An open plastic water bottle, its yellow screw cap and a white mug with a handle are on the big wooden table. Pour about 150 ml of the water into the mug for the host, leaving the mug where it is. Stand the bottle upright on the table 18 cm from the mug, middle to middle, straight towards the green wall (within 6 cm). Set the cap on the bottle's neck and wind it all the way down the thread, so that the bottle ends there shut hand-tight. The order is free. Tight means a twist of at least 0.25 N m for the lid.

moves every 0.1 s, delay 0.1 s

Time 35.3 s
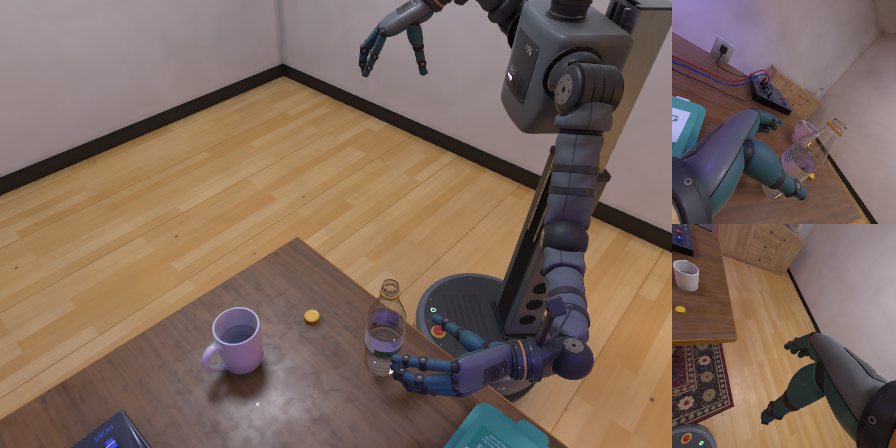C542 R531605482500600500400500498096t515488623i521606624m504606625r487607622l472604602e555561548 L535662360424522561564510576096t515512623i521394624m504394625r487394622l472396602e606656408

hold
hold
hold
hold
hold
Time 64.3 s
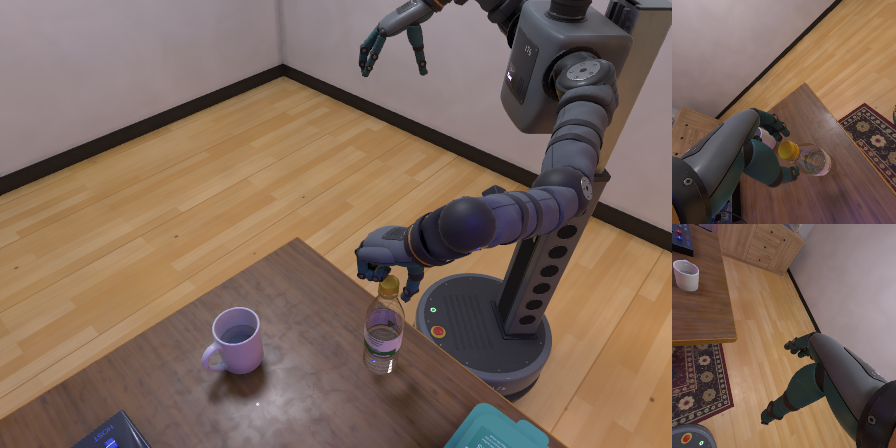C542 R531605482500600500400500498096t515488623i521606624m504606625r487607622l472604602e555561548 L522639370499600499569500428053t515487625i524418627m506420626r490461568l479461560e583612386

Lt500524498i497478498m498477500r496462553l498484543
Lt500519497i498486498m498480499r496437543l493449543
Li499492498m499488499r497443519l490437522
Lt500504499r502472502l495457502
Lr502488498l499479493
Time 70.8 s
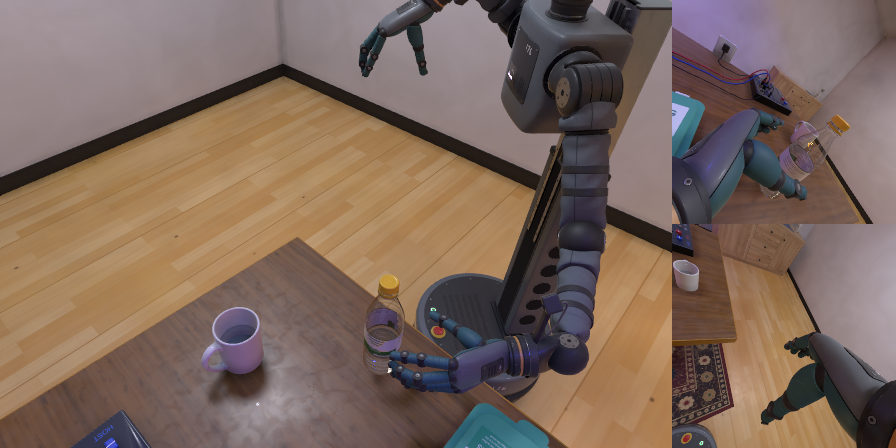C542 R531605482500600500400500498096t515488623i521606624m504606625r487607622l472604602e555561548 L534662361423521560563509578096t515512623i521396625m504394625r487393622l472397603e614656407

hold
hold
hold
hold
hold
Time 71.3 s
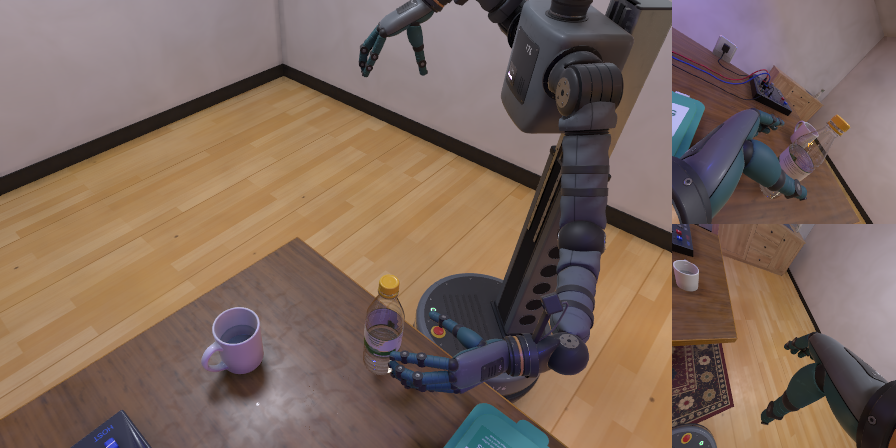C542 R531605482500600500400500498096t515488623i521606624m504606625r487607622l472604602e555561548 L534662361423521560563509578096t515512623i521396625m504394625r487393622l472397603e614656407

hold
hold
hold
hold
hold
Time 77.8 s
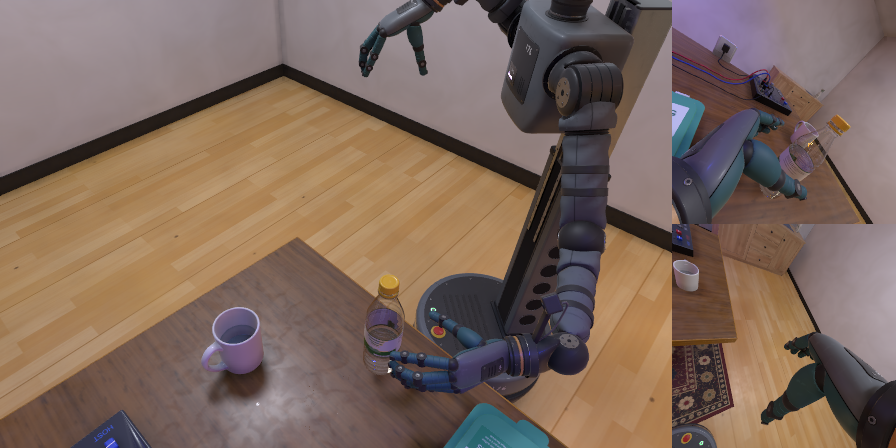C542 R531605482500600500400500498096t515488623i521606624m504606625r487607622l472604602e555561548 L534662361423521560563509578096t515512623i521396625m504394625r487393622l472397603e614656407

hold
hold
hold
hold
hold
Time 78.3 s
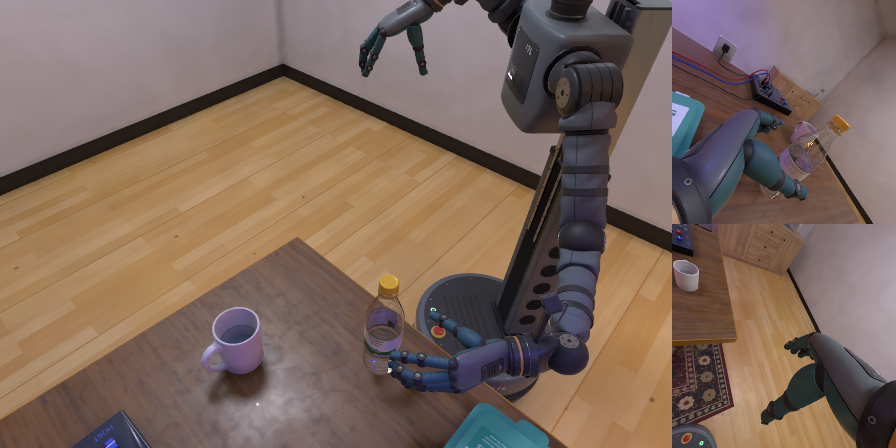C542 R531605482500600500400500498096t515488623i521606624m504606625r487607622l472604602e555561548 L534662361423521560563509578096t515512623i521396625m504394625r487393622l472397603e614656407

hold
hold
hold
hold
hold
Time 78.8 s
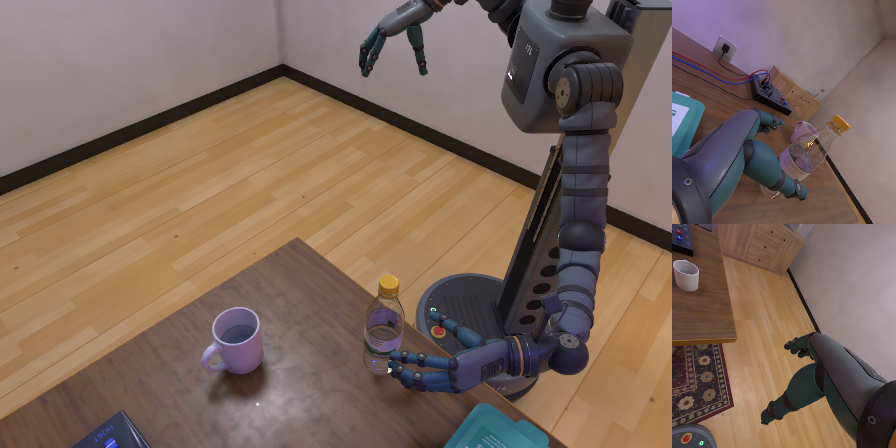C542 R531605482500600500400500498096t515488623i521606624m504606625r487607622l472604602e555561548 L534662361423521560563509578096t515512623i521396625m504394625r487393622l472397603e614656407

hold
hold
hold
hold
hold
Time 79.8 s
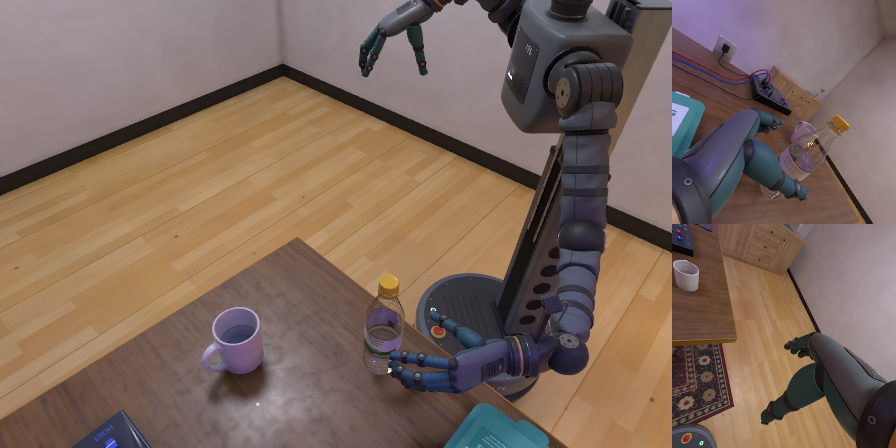C542 R531605482500600500400500498096t515488623i521606624m504606625r487607622l472604602e555561548 L534662361423521560563509578096t515512623i521396625m504394625r487393622l472397603e614656407

hold
hold
hold
hold
hold
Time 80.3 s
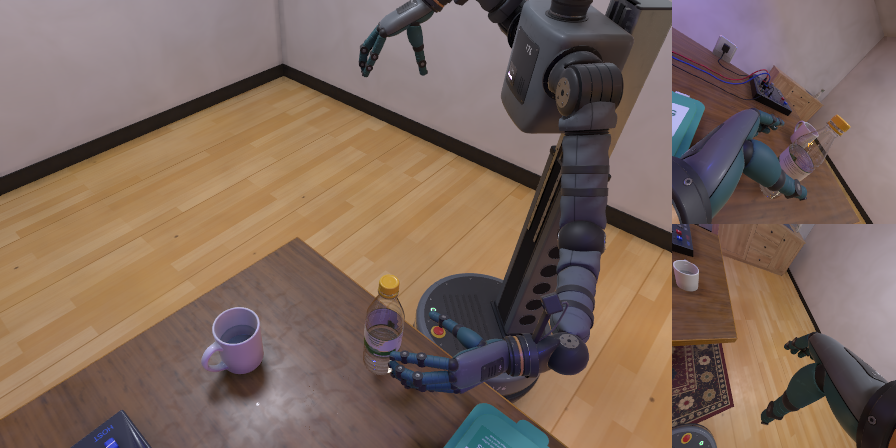C542 R531605482500600500400500498096t515488623i521606624m504606625r487607622l472604602e555561548 L534662361423521560563509578096t515512623i521396625m504394625r487393622l472397603e614656407

hold
hold
hold
hold
hold
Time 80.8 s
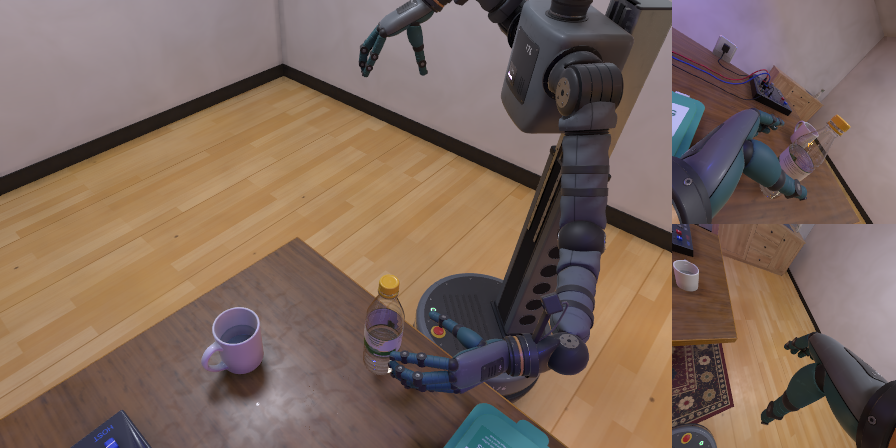C542 R531605482500600500400500498096t515488623i521606624m504606625r487607622l472604602e555561548 L534662361423521560563509578096t515512623i521396625m504394625r487393622l472397603e614656407

hold
hold
hold
L493505502t500497502i500502501m500502500r500502500l500501501
L486507507t500492502i500501500m500501500r500506500l500503502
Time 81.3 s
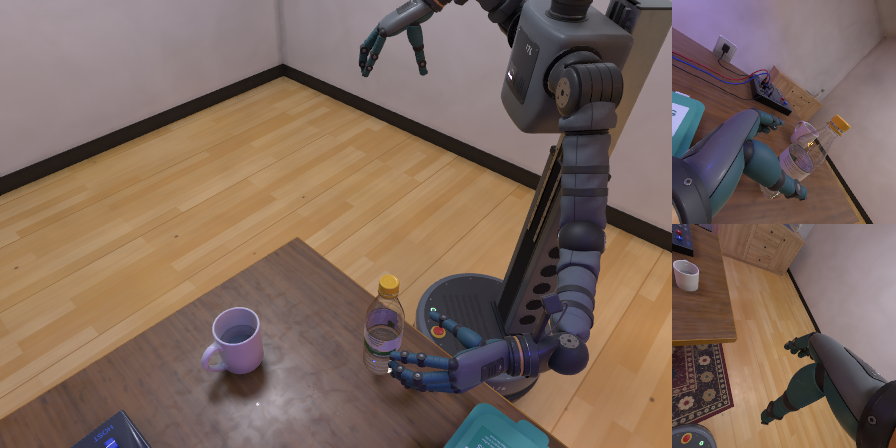C542 R531605482500600500400500498096t515488623i521606624m504606625r487607622l472604602e555561548 L533662362423521560563509578096t515512623i521396625m504394625r487394622l472397603e614656408

L482509511t500483503i500505501m500503500r500506500
L480510512t500495501i500503500m500504500r500502500l500503501
L480510512t500499500i500504500m500505500r500503500l500502501
L481510511500499500500i500504500m500505500r500504500l500502501
L483508510m500505500
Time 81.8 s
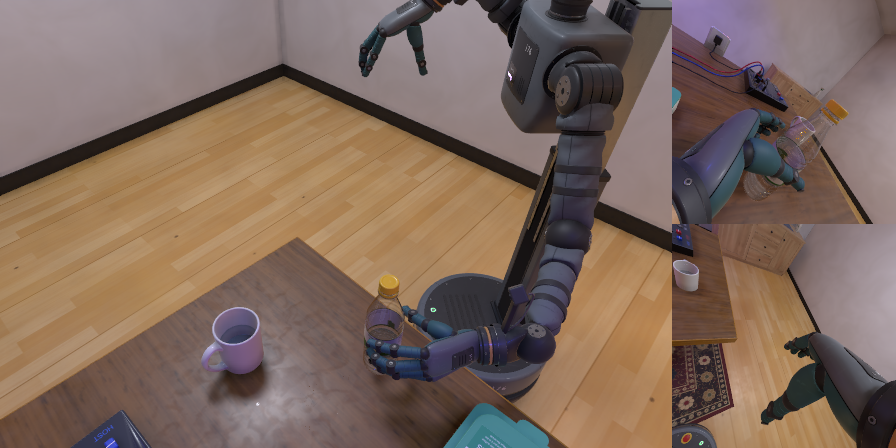C542 R531605483500600500400500498096t515488623i521606624m504606625r487607622l472604602e555561548 L524666369423520560563509578087t515503625i521402626m504399625r487400622l472403606e610659411

L485508508i500504500m500505500r500504500l500502501
L487507506t500501499m500505500r500504500
L490506505t500500499
L494505502t500498499
Lt500496500
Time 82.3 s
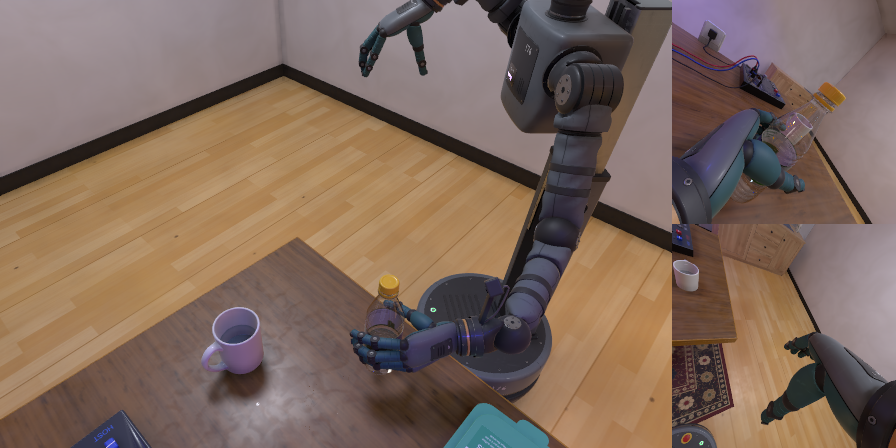C542 R531605482500600500400500498096t515488623i521606624m504606625r487607622l472604602e555561548 L518668374422520559562509578080t515502625i521407626m504407625r487406622l472405607e607660415

Lt500495501i500503500m500502500
Lt500488501i500508500m500505500r500507500l500506502
Lt500497500i500504500r500505500l500504502
Lt500500499i500504500m500505500r500505500l500503501
Lt500501499i500504500m500505500r500505500l500506500
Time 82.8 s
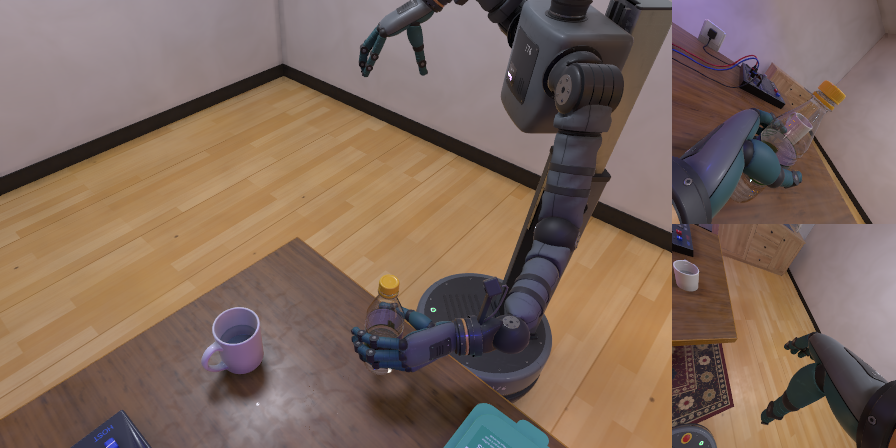C542 R531605482500600500400500498096t515488623i521606624m504606625r487607622l472604602e555561548 L518668374422520559562509578067t515494625i521413626m504411625r488411622l472409609e607660415

Lt500498500m500505500l500504500
Lt500496500i500504500m500505500r500505500l500503500
Lt500496500i500504500m500505500r500505500l500504500
Lt500496500i500505500m500505500r500505500l500505500
Lt500496500i500505500m500505500r500505500
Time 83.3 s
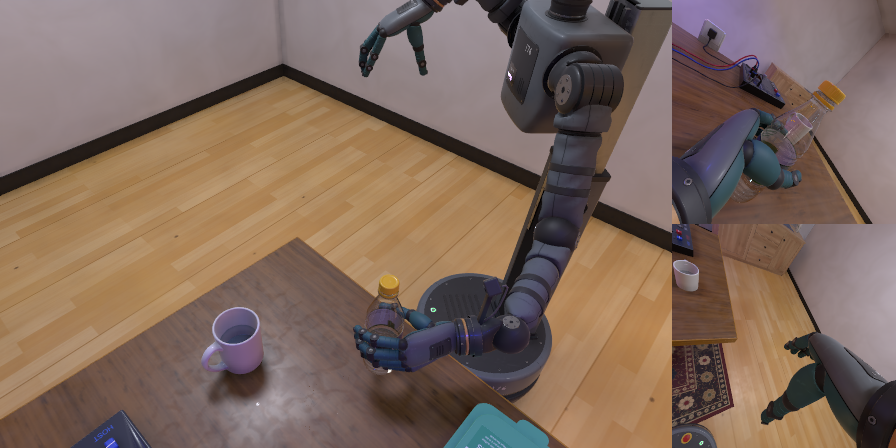C542 R531605482500600500400500498096t515488623i521606624m504606625r487607622l472604602e555561548 L518668374422520559562509578056t515491625i521420626m504420625r488420622l472419609e607660415

Lt500496500i500505500m500505500r500505500l500504500
Lt500496500i500505500m500505500r500505500l500505500
Lt500496500i500505500m500505500r500505500l500505500
Lt500500499i500506500m500505500r500505500l500499500
Li500500499m500505500r500501500
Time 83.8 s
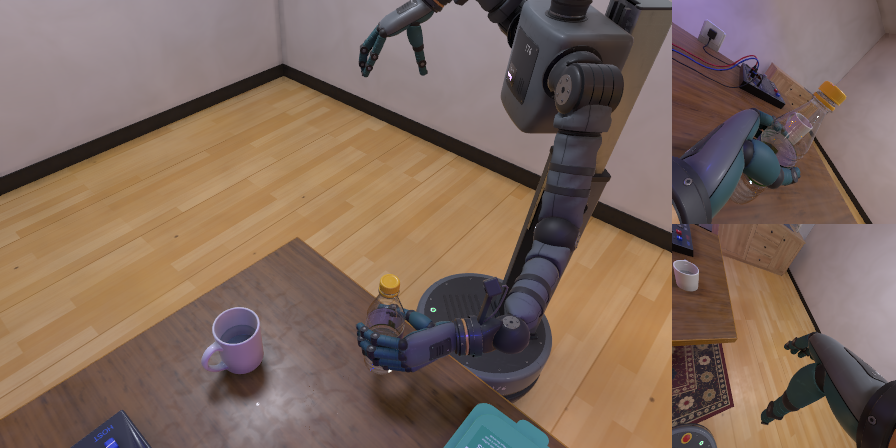C542 R531605482500600500400500498096t515488623i521606624m504606625r487607622l472604602e555561548 L518668374422520559562509578045t515488624i521427626m504428625r488426622l472423609e607660415

Li500499500m500505500
Lt500499501m500505500
Lt500495500i500501500m500501499r500501499
Lt501481498i500509498m500504498r500503499
Lt502468493i500515496m500507497r500504499l500501500
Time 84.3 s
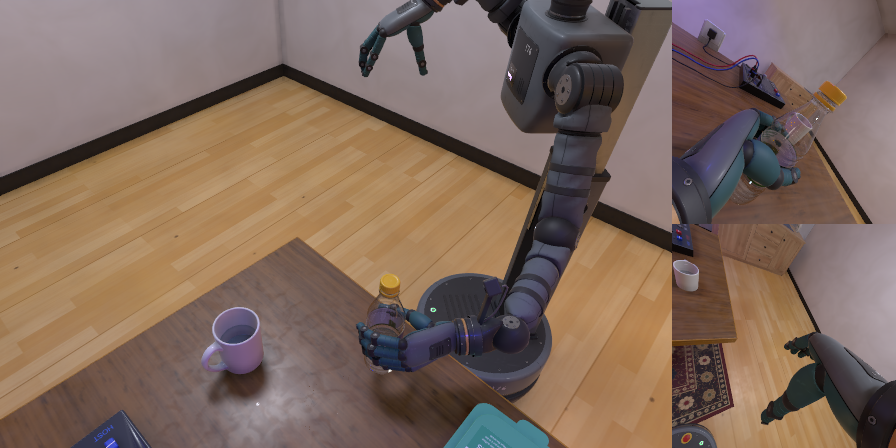C542 R531605482500600500400500498096t515488623i521606624m504606625r487607622l472604602e555561548 L518668374422520560562509578041t515485624i521428625m504431625r487426621l472421609e607660415

Lt502465491i500517496m500511497r500505499l500502500
Lt502469492m500511496r500506499
Lt502470492i499518496m500513496r501507499l500502500
hold
Ll500502500
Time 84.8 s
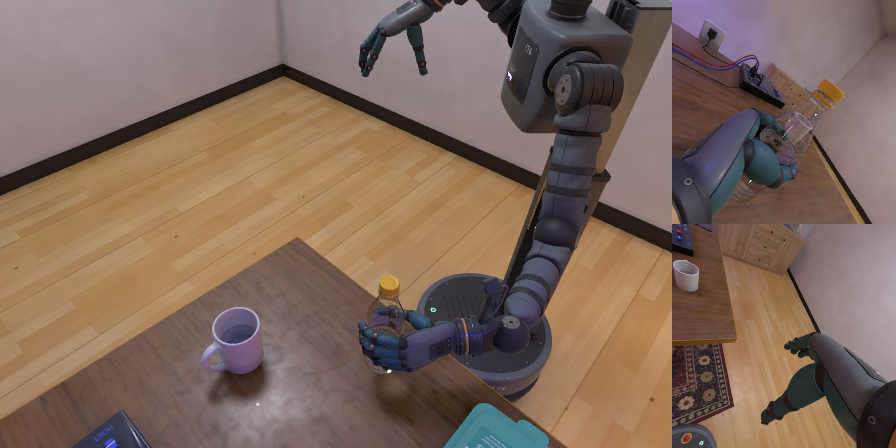C542 R531605482500600500400500498096t515488623i521606624m504606625r487607622l472604602e555561548 L518668374422520559562509578034t516480623i521430624m504432625r488428622l472423609e606660415

hold
hold
Rr500499500
Ri501500500m501500500r500480501l501492504
Ri502500500m502500500r501448487l503463506
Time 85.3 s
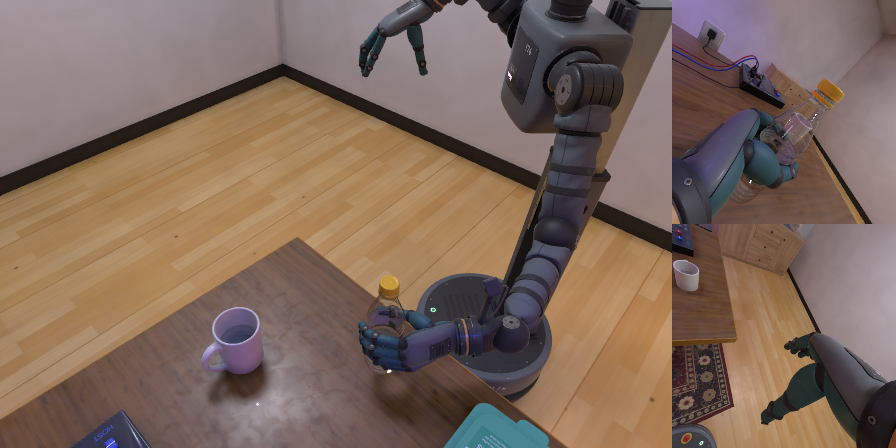C542 R531605482500600500400500498096t515488623i521606624m504606625r487601622l472603603e555561548 L518668374422520559562509578034t516480623i521430624m504432625r488428622l472423609e606660415

Ri502500500r502438457l507439486 Lt501469491i500516496r500507498
Rr502459447l506447460
Rl504474456
Rr501499488
Rr501500498
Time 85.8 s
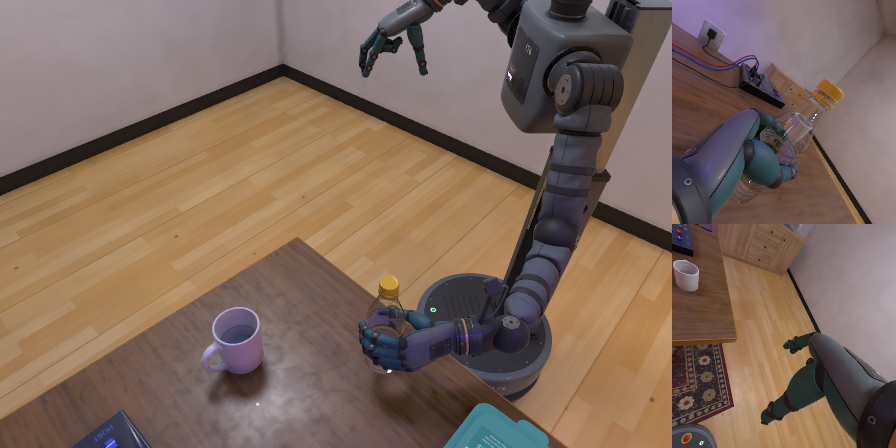C542 R531605482500600500400500498096t515488623i523606624m506606625r490540569l478538565e555561548 L518668374422520560562509578033t516480623i521430624m504432625r487428621l472423609e606660415

Rr500500498l501500498 L498502498500501499500
Rr500500496l500501496 L498500499500504499500
Rr500500498l501500498 L499497502500508500500
Rr500500499l500500498 L501494510500512500500
Rl500500499 L502492519500515500500
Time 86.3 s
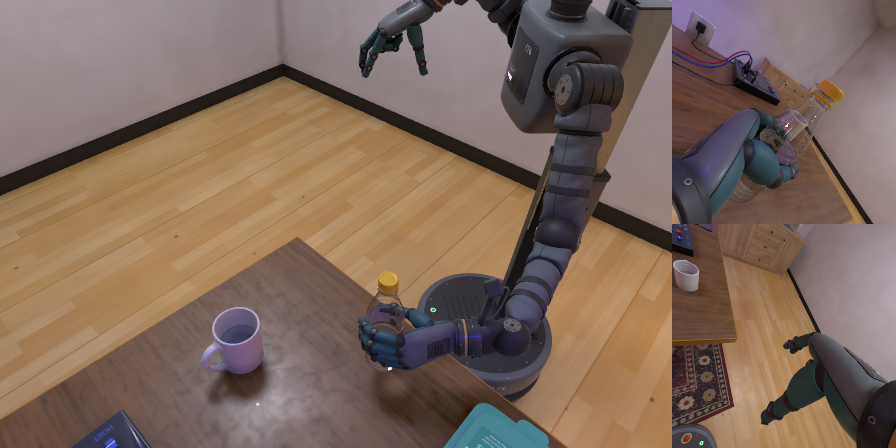C542 R531605482500600500400500498096t515488623i523606624m506606625r490540567l479538561e555561548 L518666376428521566569509572027t515476622i521433624m504436624r488430621l472423609e606659413

L503492529500516500500i499516496m500506498r500503500l501504500
L504493538500517500500
L505495542500516500500
L505496543500515500500t502474493i500515497r500504499l501504500
L505497543500513500500
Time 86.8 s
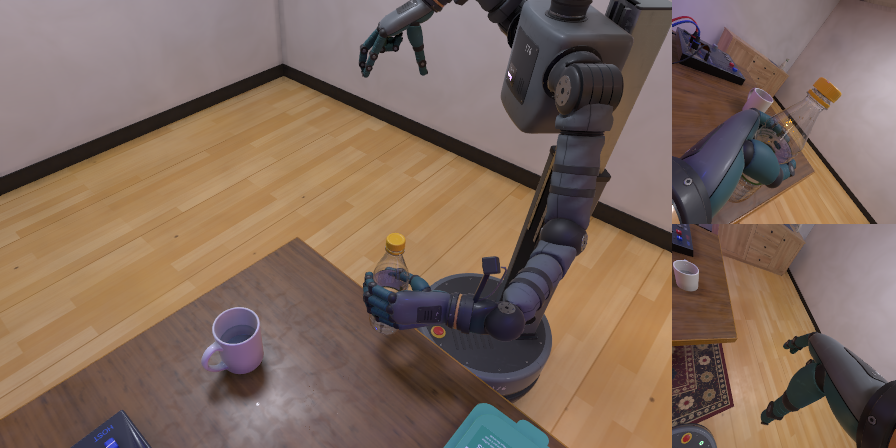C542 R531605483500600500400500498096t515488623i523606624m506606625r490540567l479539560e555561548 L522661400453521586588509546025t515475622i520433623m504438624r487431621l472424609e610660414

L506498544500513500500
L506498545500513500500
L505499544500512500500
L505500544500511500500
L505500545500511501500
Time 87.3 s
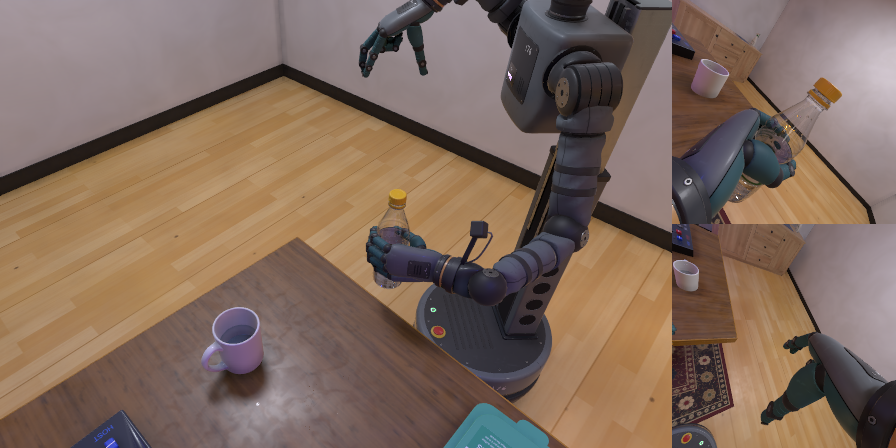C542 R531605482500600500400500498096t515488623i523606624m506606625r490540567l479539560e555561548 L527659423472521594596509526025t515475622i520433624m504438624r487431621l472424609e613663420

L506500545500512500500
Rt500503501i500494501m500497500 L506501545500512500500
R501503500500497500500t500508501i500492501m500492500 L505501545500512500500
R503506502500494500500t500512501i501493501m500488500 L505501544500512500500
R505508503500491500500t500506500i501495500m500495500 L505501545500512500500e508501507
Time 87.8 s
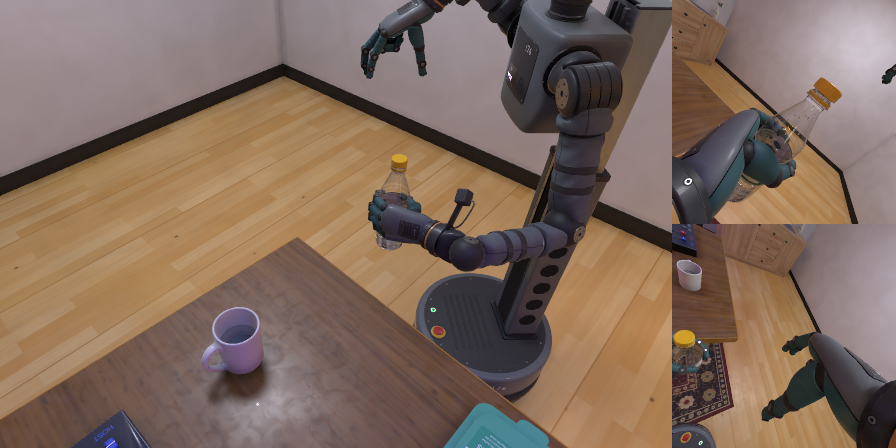C542 R532606483499600500400499494091t515494624i523598625m506601625r490540567l479539560e555561548 L532659450494521598599510504025t515475622i520433624m504438624r487431621l472424609e616665427

R506511503500490500500t500504500i500495500m500495500 L505501545500512500500e507500502
R506514504500490499500t500504500i500496500m500495500 L506502545500513500500e502501505
R505517503500489499500t500506500i500495500 L506502544500514500500e497503510
R504518502500489500500t500506500i500495500m501495500 L505503542500514500500e493502507
R503519502500490500500t500505500i500496500m501495500 L504503537499514500500e491500499
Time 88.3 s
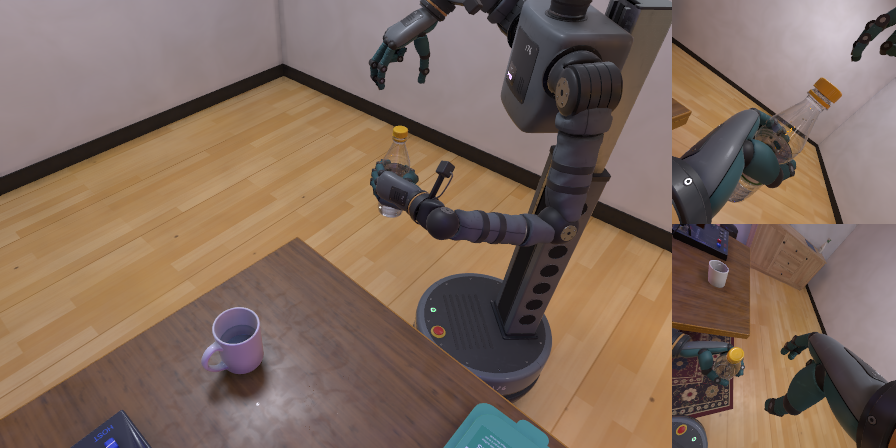C542 R536614486500600500404500473072t515504624i524590625m506591625r490540567l479539560e554567557 L537658479522521595597510476025t515475622i520433624m504438624r487431621l472424609e612666430

R502519500501492500500t500504500i500496500m500495500 L504503528499513500500e490500498
R501518499501494499500t500505500i500498500m500498500r500500499 L503503521500510500500e491501503
R500515499500496499500t500517499i499492500m500493499r500500497l500501498 L502504517500506500500
R499511499t500503500i500496500m500496500r500501500l500501500 L501505514500503500500
R499507499t500510500i500494500m500493500r500501500l501500500 L500504508
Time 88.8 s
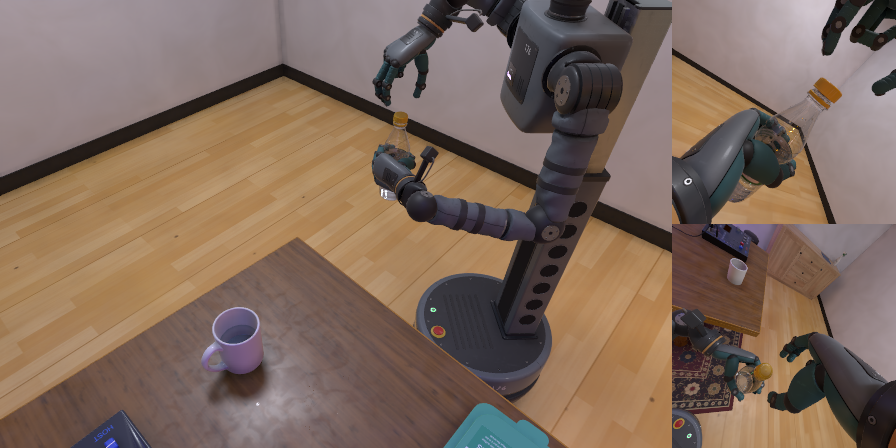C542 R537622487500600500407500463051t515517624i523582626m506583625r490540565l478539559e552572560 L540660491537521590591510460025t515475622i520433624m504438624r487431621l472424609e607666431

Rt500494501i500501500m500500501r500500501
Rt500495500i500501500m500501500
R498501498
Lt503473493r501505499
hold
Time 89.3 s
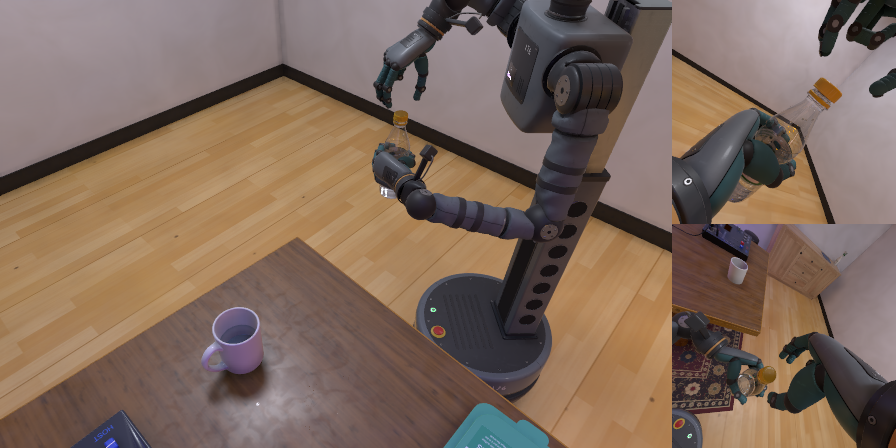C542 R537623487500600500407500463057t515511624i523582626m506582625r490540566l479539559e552572560 L540660492537521590591510460025t515475622i520433624m504438624r487431621l472424609e607666431

R497502498
R496502497 L498502499
R497502497
hold
L499501499
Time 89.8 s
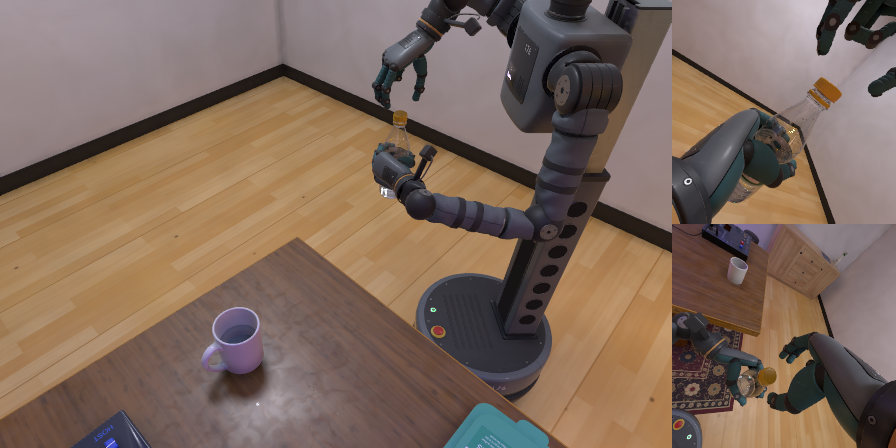C542 R537623486500600500407500463057t515511624i523583626m506583625r490540566l479539559e552572560 L540660492537521590591510460025t515476622i520433624m504438624r488432621l472424609e607666431

hold
Rt500501500
R498504496
R498507494t500502500
R499510494t500506500i500498500m500497500
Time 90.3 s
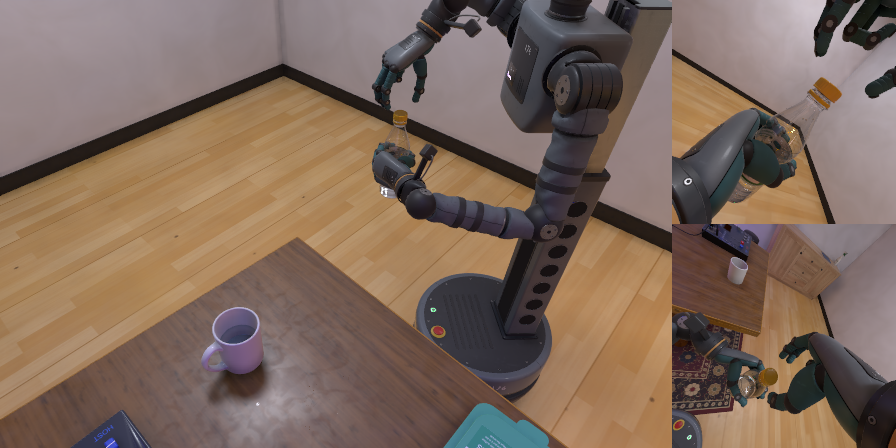C542 R537624486500600500407500463056t515511624i523583626m506583625r490540566l479539559e551573559 L540660492537521590591510460025t515476622i520433624m504438624r488432621l472424609e607666431

R499511495t500503500
R499511496t500504500i500498500
R498511498t500509499i500495499m500496499r500500498l500501498
R498510498t500501500i500499500m500499500r499500500l500500501
R499508498t500506500i500496500m500496500r500500499l500500499
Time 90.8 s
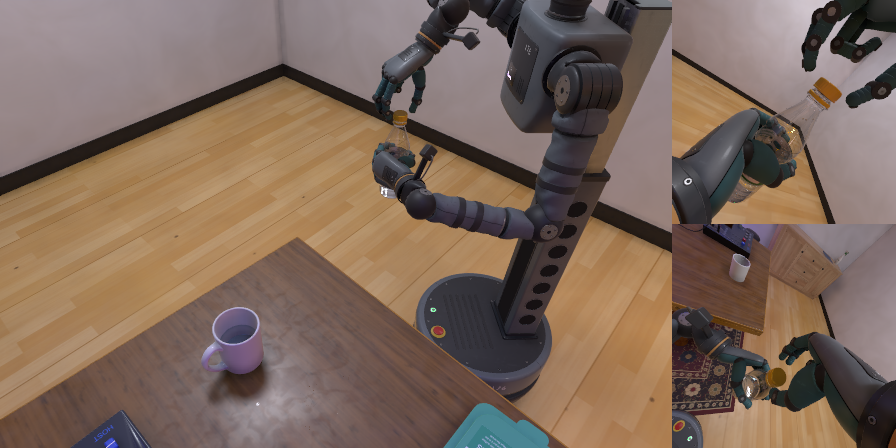C542 R537630484500600500407500463043t515520624i523578625m506578625r490540565l479539558e550575557 L540660492537521590591510460025t515476622i520433624m504438624r488432621l472424609e607666431

Rt500495500i500500501m500500501r500500501l500500501
Rt500496500
Rt500499500i500499500m500499500l500500501
Rt500504501i500494500m500495500
hold
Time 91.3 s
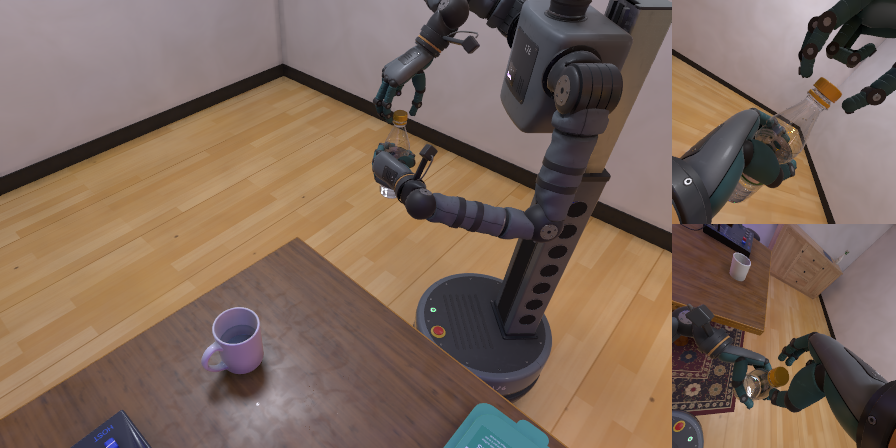C542 R537630484500600500407500463042t515518624i523576626m506576625r490540566l479539559e549576557 L540660492537521590591510460025t515476622i520433624m504438624r488432621l472424609e607666431

Rt500505500i500494500m500495500
Rt500506500i500493500m500495500
Rt500506500i500493500m500495500 Li500514497r500505498
Rt500505500i500493500m500495500
Rt500499500i500493500m500495500
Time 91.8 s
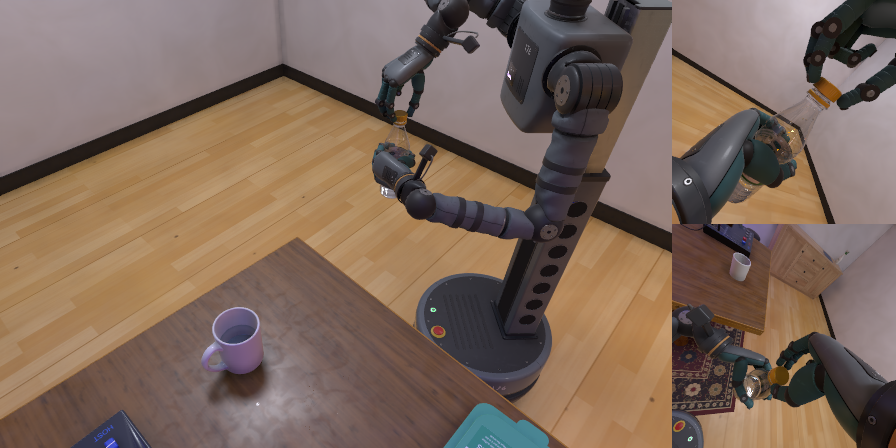C542 R537630484500600500407500463028t515524625i524566626m506568626r490540566l479539559e549576557 L540660492537521590591510460025t515476622i521433624m504438624r487432621l472424609e607666431

Rt500499499i500498499m500494500 L499502499499500501500
Rt500508498i500496498m500498499
Rt501518496i499495498m500498498r500500498l500500498
Rt502523494i499492498m500495497r500500497l501500497
Rt501517496i499493498m500495498
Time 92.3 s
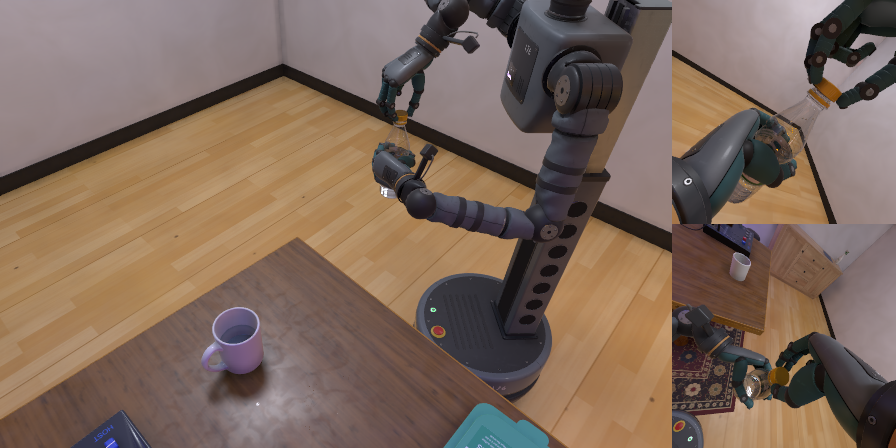C542 R537631484500600500407500463025t515526624i524564626m507566625r490540564l479539558e549576557 L540660492537522590591510461025t516476622i521433624m504438624r487432621l472424609e607666431

Ri499492498m499494498r500500497l501501497
Rm499493498r500500497
Rt501516496l500500498
Rt501517496r500500497l500500498
Ri498492498l500500498
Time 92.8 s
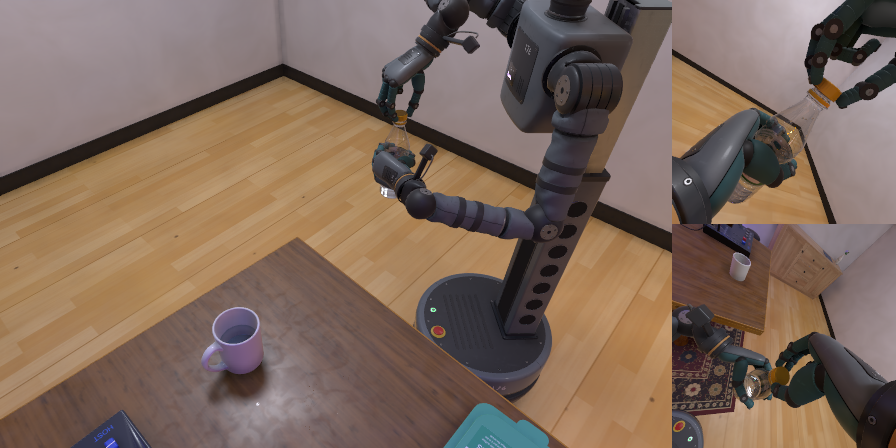C542 R537631484500600500407500463024t515526624i524563626m506566625r490540560l479540554e549576557 L540660492537522590591510460025t516476622i521433624m504438624r487432621l472424609e607666431

R498501499500508500500t501518495m500493497r500501497l500501498
R497501499500520500500i498491497l500501498
R497501498500533500500i499491497 Lt501474493i500513498
R497502498500543500500t502519495m500492497r499501499l500501499
R497502499500548500500t503520495e503485465
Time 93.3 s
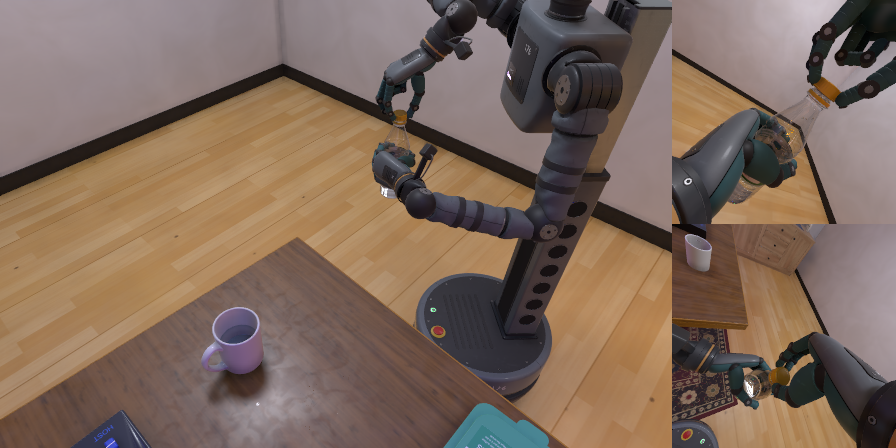C542 R537631484500600500400500510024t514526624i524563625m506566625r490541557l478541551e548572545 L540660492537522590591510460026t516476622i521432625m504438624r487432621l472425609e607666431

R497501500500550499500t504521494i498491497r500501499e509480465 Li500516497
R497501500501550499500r500502499e511482468
R497501500501550500500m500491497e503500475
R498501500500550500500 Lt500474493i500514497
R498502500500550500500
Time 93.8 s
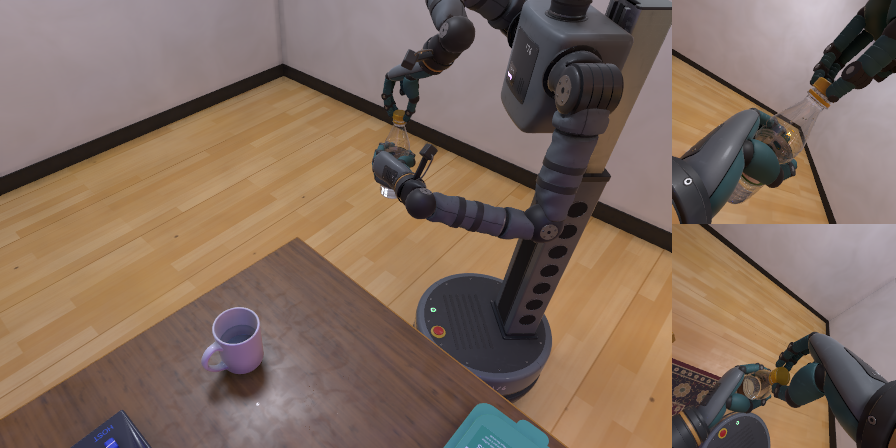C542 R536631485500600500451500587024t514526624i524563625m506566625r490543556l478542551e551570524 L540660492537522590591510460026t516476622i521431625m504438624r487432621l472425609e606666431

R498502499500550500500 Li500516496
R498502499500550499500e501501494
R498501499500549499500e502497498
R498501498500549500500 Li500513498l501503500
R497501498500550500500
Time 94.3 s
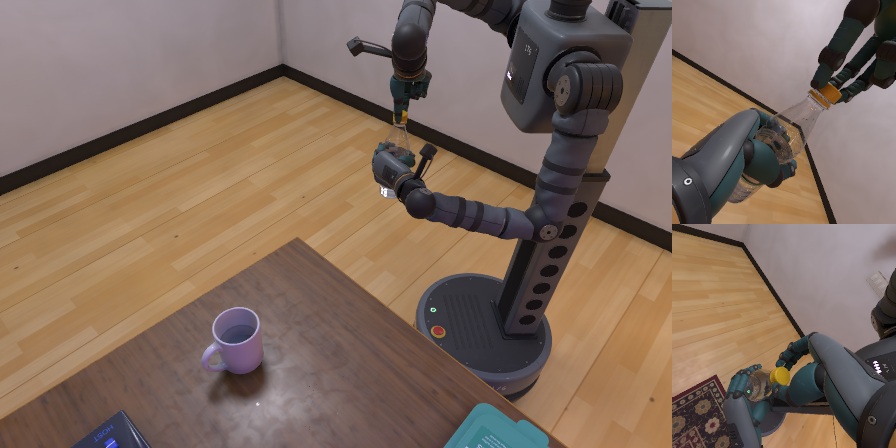C542 R537631486499600500534500594024t514526624i524563625m507566625r490543556l478542551e551573517 L540660492537522590591510460025t515476622i521433624m504438624r487432621l473424609e607666431

R497501498500550500500e489508523 Li499515497
R498502498500549500500
R498502498499549500500
R498501498499537499500
R497500498500516499500
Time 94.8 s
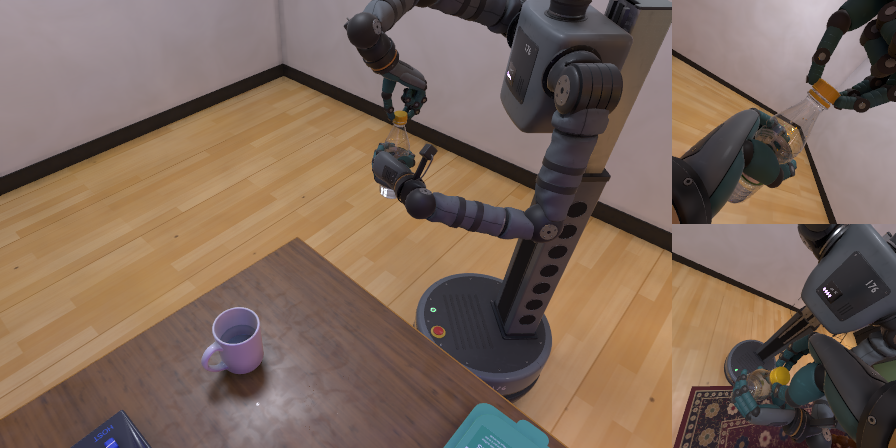C542 R537631486499600500596500529024t514526624i524563625m507566626r490543556l478542551e547579523 L540660492537522590591510460026t515476622i521432625m504438624r487432621l473424609e607666431

R497501497t505520494
R497501497500500500500
hold
Rt504530489i498485495m499485493
Rt505535486i497482494m499483492
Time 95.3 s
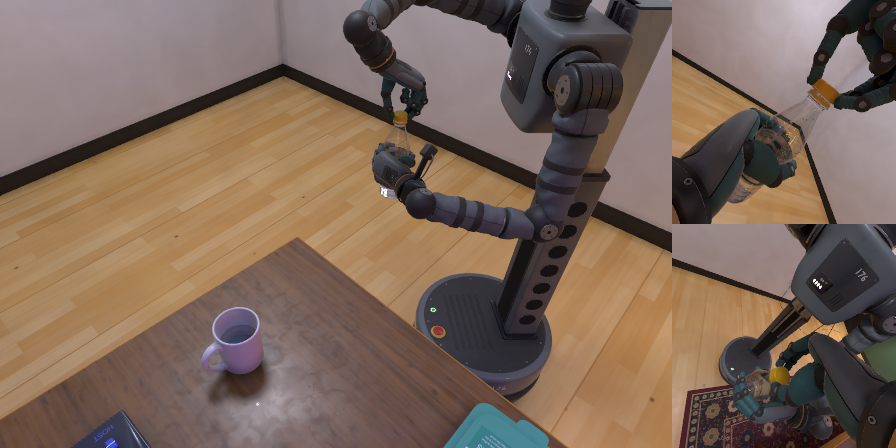C542 R537631486500600500598500522023t516527624i524564625m506566625r490543556l478542551e547579526 L540660492537522590591510460026t515476622i521432625m504438624r487432621l473424609e607666431

R497501498500508500500t505535486m499482492
R498501498500520500500
R498500498500528500500t504535486i498481493
R498500498500529500500
R498500498500528500500
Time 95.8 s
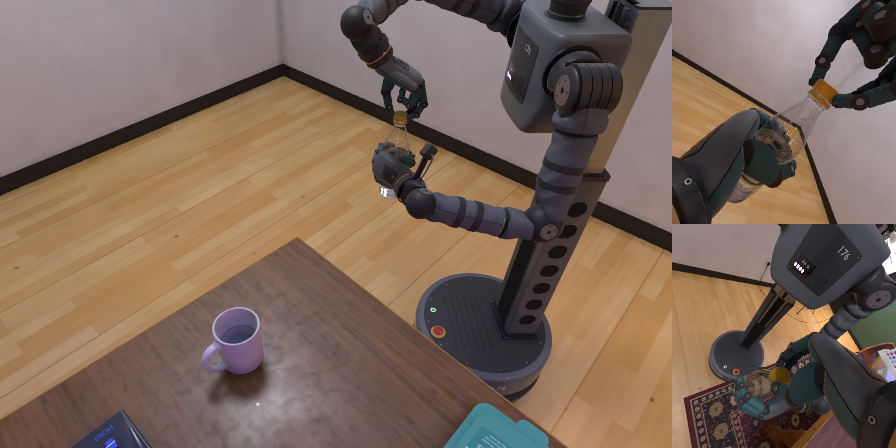C542 R538631486500600501599501485022t516527624i525563626m506566625r490543556l478542551e546577535 L540660492537522590591510460026t515476622i521432625m504438624r487432621l473424609e607666431

R498501498500526500500
R498501497500524500500
R498500497500522500500
R497500498500520500500
R497501498499517500500t511535486i495484494m499480491
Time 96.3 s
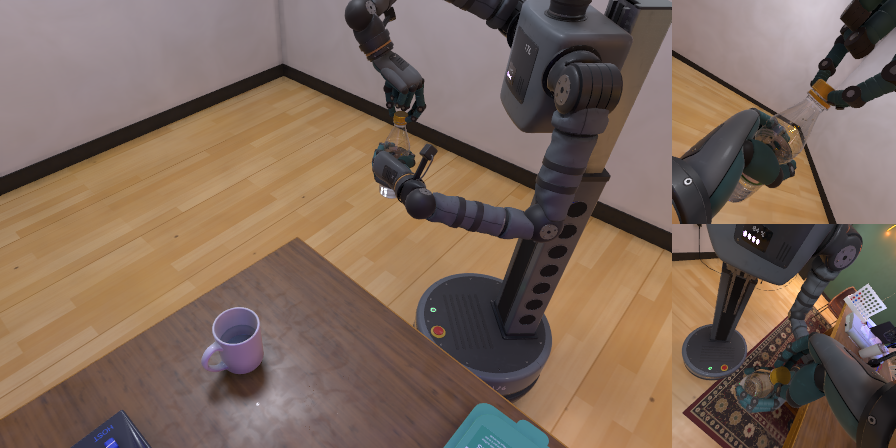C542 R538631485500600501583501444021t510528624i526561625m507567626r490543556l478542551e548574546 L540660492537522590591511460025t515476622i521432625m504438624r487432621l473424609e607666431

R498500498499513500500 Li500514497
R498500498500508500500t514535485m498480490
R497501498500505500500
R497501498500505500500t516536485
R497500498500505500500
